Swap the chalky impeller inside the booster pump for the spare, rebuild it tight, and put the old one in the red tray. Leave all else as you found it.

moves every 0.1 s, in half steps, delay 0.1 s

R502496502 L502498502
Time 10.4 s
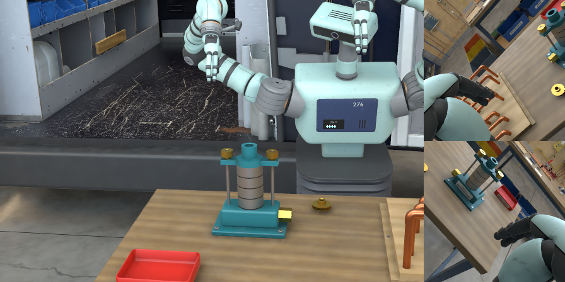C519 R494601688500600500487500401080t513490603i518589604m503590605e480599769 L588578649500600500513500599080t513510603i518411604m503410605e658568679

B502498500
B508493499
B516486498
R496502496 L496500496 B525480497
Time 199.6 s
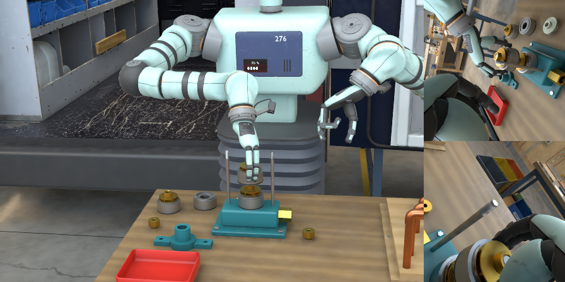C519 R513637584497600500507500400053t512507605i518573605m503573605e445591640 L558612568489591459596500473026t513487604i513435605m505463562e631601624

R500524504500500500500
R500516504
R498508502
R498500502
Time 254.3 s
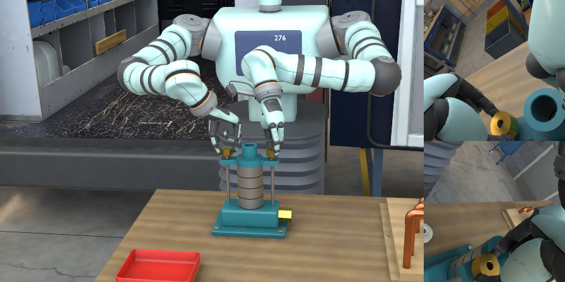C519 R500623586500600501596500529012t513522604i512556605m505538553e444588640 L526622582500600500471500596012t511477604i512444605m506462552e593588609

Rt501517495i503484496
Rt501516495i503485496 Lt503484495i503516494e500488498
R502500502500502500500 L502498502500502500500i503516495
R502500502500508500500 L502498502500508500500e506500501
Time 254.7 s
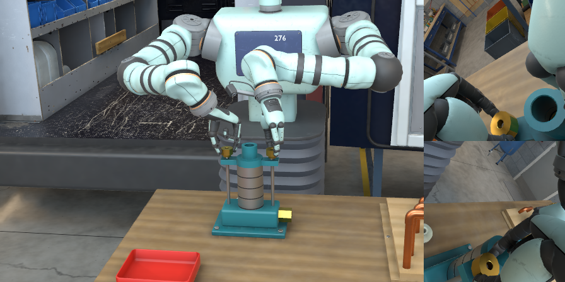C519 R500622586500600501596500529012t513522604i514557605m505538553e444588639 L526622582500600500471500596012t511478604i513444605m506462552e593586609

R502500504500518500500 L502496502500518500500i502515495e512512501
R502500504500554502500 L500498504502552500500
R502500502500590502500 L500498504502590500500e556578522
R500500502498604500500 L502496502500606502500t501486496
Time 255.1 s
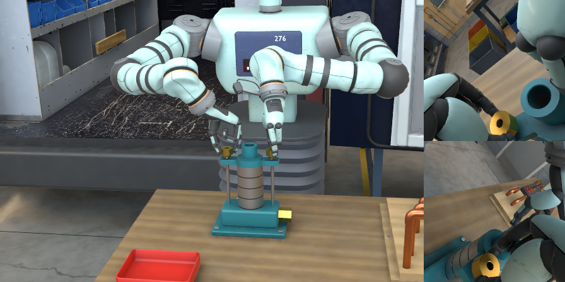C519 R500623586499600501600501499012t511522604i514556605m505538553e439589642 L526623582501600501500499600012t512477604i512443605m506462552e597590610

R500500502498608498500t504515496i501487496 L502498502500608502500
R500500502500608498500 L502498502500608502500e544536520
R500500504500608500500 L500498504500608502500
R502500504498608500500 L500498504500608502500
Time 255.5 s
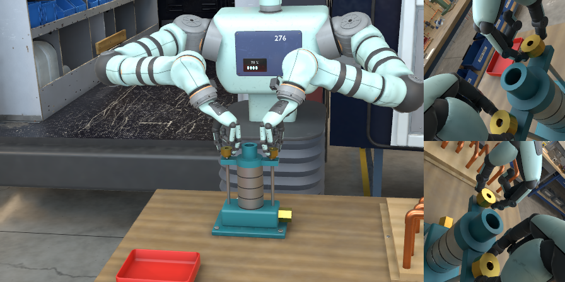C519 R500623586499600501560501420012t511522604i514556605m505538553e428583650 L526623581501600500580499560011t512476604i512442605m506462552e611602615

R502500502498610500500 L502498504500610502500
R502498502500610500500 L502496504500608502500e463500492
R502498502498608500500 L502496504502608500500
R502500502498608502500t505515496i500486496 L502498504502610500500
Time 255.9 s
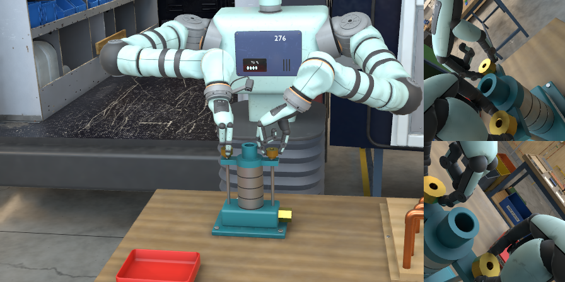C519 R500623586501600501491501400012t511522604i514556605m505538553e433578645 L526623581501600500600499492011t511476604i512442605m506462552e608603615

R502498502500602502500 L502496504500602500500
R502498502498564502500 L502496504500562502500
L501496506500522500500
R502498504500504502500 L503496506
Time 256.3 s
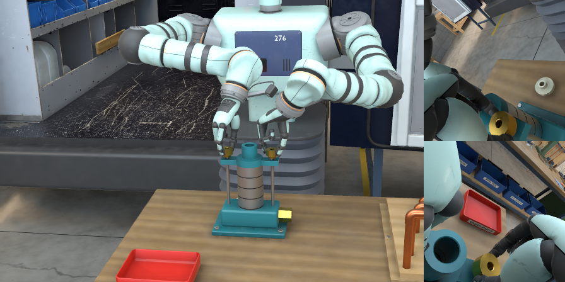C519 R500623586501600499438500422012t512522604i512556605m505538553e447569637 L525623581499600500578501438012t510477604i512442605m506462552e595597611

hold
R502498502
R502496502 L502496502500500500500t504486496
hold
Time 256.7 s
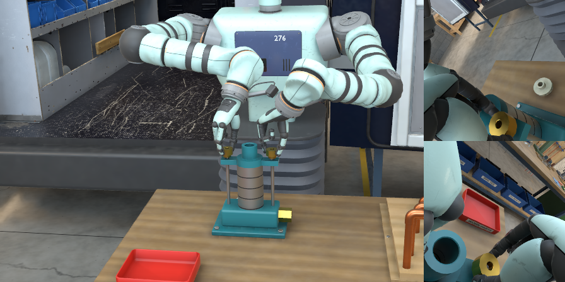C519 R500623586500600500437500422012t513522604i512556605m505538553e448568637 L525623581500600500578500437012t510477604i512443605m506462552e595596611

L504496504
hold
Rt502513496i502489497 Lt503488497i502514496
R502498502500496500500t501506499i501495499 L504498504500494500500t501495499i501506499
R502500502500488500500t500499500i500501500 L504498504500486500500t500501500i500499500
R502500502500454500500t500499500i500501500 L504496504500454498500
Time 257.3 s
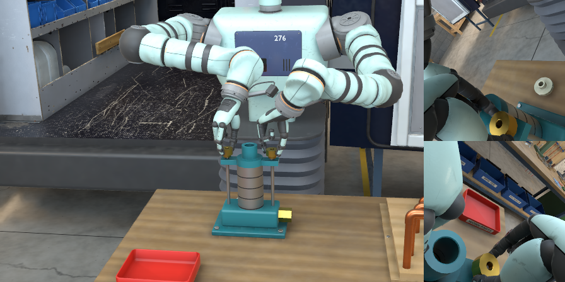C519 R500623586500600500439500421013t513522604i513557605m505538553e447568637 L525623581499600499579500439012t510477604i512443605m506462552e595597611

R502498502500416500500t500498500i500501500 L504496504500416498500t501502500i500498500
R500498504500396500500t500498500i500501500 L502498504500396500500t501502500i500498500
R498496504500392500500t500496500i500503500 L500496502500392500500t500504500i500498500e555518517
R500496502500390498500i500503500 L500496502500392502500t500503500i500498500
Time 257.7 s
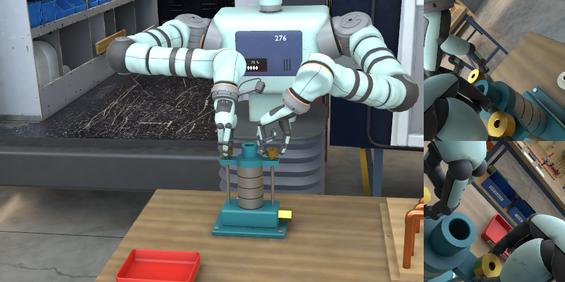C519 R500623586500600501488501401016t513520604i512559605m505538553e435577643 L526623582501600499599499489016t511479604i512439605m506462552e606601614

R500496500498390498500 L500496502500392502500i500499500
R498496500498390498500m500499504 L502498502500392502500t500502500m500500502
R498496500500392498500m500500505 L500496502500392502500t501502500m500501505
R500496500500392498500m500500505 L500496502500392500500t502502500m500502506e456476482
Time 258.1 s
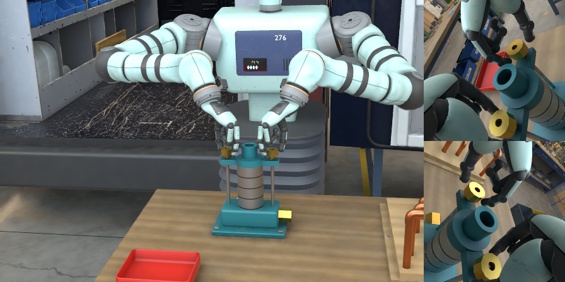C519 R500623587499600501573501432020t513516604i512562605m505537554e428585649 L526623582501600500568499573020t510482604i512437605m506462553e611598614

R502496500500392498500m500500505 L500496502500392500500m500501506
R502496502500392498500t499499500m500500505 L500496502500392500500m500500505
R504496504498394498500i501501500 L500494502500394500500i501500500
R504494504498428500500 L502494500498428500500
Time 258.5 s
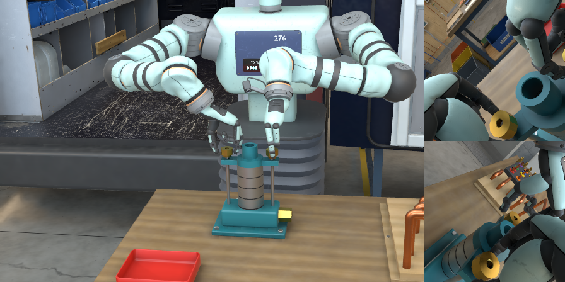C519 R499623586500600501600500508021t513516604i512562605m505537561e440587641 L526623582500600501492499600021t512484604i512437605m506464561e596588609

R504494502500472502500m500500501 L500494500498472498500m500500501
R502496504500494502500
L500496504502500500500
hold
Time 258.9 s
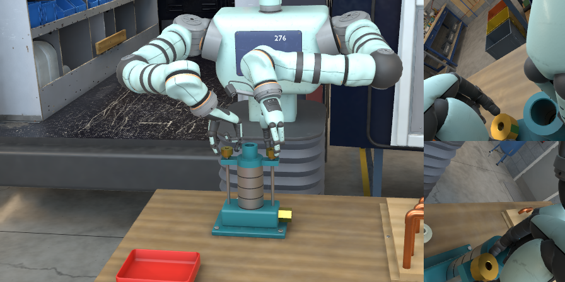C519 R500622586501600500595499530021t512516604i513563605m505537562e444586640 L525622581500600500470501596021t512484604i513437605m506464562e593584609

hold
Rt500501500i499499500 Li500501500
R502498502500502500500t500507500i499494500 L502498502t501494501i500507500
Rt500506500i500494500 L502498502500502500500t501495501i500506500
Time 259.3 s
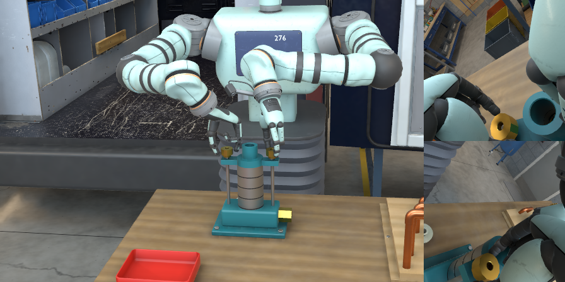C519 R500623586500600500595500530021t512516604i513562605m505537562e443586640 L525622581500600501471500596020t512484604i513437605m506464562e593584609

R502496502500502500500i501495499 Lt500495499i500504499
R502496502500506500500t500499500i500498500 L502496502498506500500t501490498i501508498m500500498
R502496502500518500500t500503499i500496499 L502496502498518500500t501484496i502514496m500500497
R500498502500554502500t501510498i501491498m500500498 L502496502500554500500t501485496
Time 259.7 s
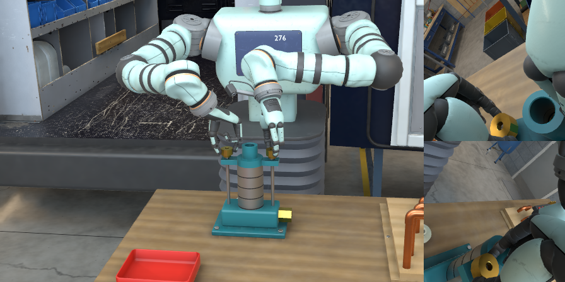C519 R500623586500600501597499525015t512519604i513558605m505537562e442587640 L525622581500600500475500597013t513480604i513444605m506464561e595586609

R500498502500590502500t501515496i502485495m500500497 L502498504502590500500t501484495i501513496m500500497
R500498504498604500500t502515496i502484495 L502498502500604500500t501484496i501514496m500500497
R500498504498608500500m500500497 L502496502500608502500
R500496502500608500500i502485496 L502496502500608502500m500500497
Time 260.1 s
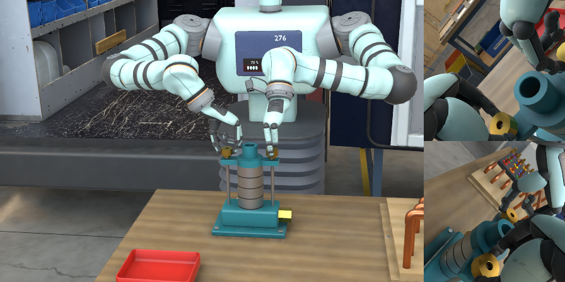C519 R500623586499600500591501459012t512522604i513556605m506537559e429585649 L525622581501600501541499591012t514478604i512443605m506464557e608598613

R502496502500606498500m500500497e489472505 L502498502500608502500e527528515
R502498504498608500500 L502498500500608502500
R502498504498608500500 L502496500500608500500t498487496i503516495m500499498
R502496502498608500500m500500498 L502496502500608500500
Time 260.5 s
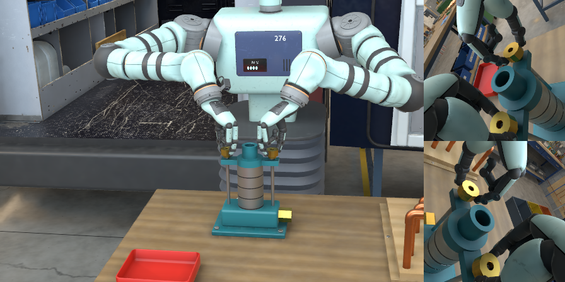C519 R500623586500600501542501409012t512522604i513557605m506537557e428580649 L525622581501600500591499542011t515477604i512443605m506464555e611601615

R502496502500608502500 L502498502502608500500e441490486
R502498502500610502500 L502498502502608500500
R502496502500602502500m500500498 L502496502502602502500
R502496502500562504500 L500496502500562500500
